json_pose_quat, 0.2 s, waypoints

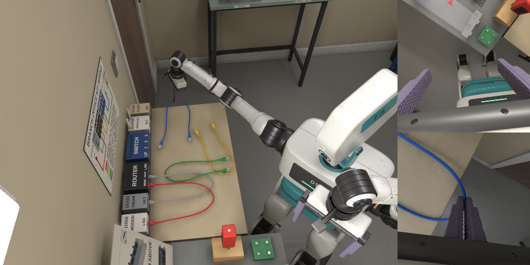R 71 -800 915, 13 -5 -99, -38 -93 0, 4. L 361 90 1260, 0 0 -100, 0 -100 0, 128. Base. Camera 764 76 2075, -42 -44 -79, -69 73 -4
{"right": {"position": [0.071, -0.800, 0.915], "rotation": [0.012, 0.979, -0.192, 0.066], "gripper": 0.004}, "left": {"position": [0.361, 0.090, 1.260], "rotation": [0.000, 1.000, 0.000, 0.000], "gripper": 0.128}, "base": [0.000, 0.000, 0.000]}

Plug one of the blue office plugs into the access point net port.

{"right": {"gripper": 0.030}}
